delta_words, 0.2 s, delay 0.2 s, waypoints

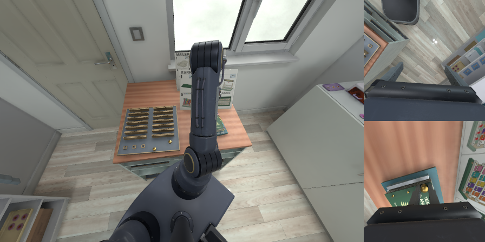R 171 685 509, 0 100 0, -4 0 100, 20. L -607 455 17, 0 100 0, -69 0 -72, 110. Base. Head -46 56. Camera 756, 0 83 56, 100 0 0

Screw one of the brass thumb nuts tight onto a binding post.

R left 1 tipaway 0 open 10 L right 0 tipaway 0 B501500500 E500500
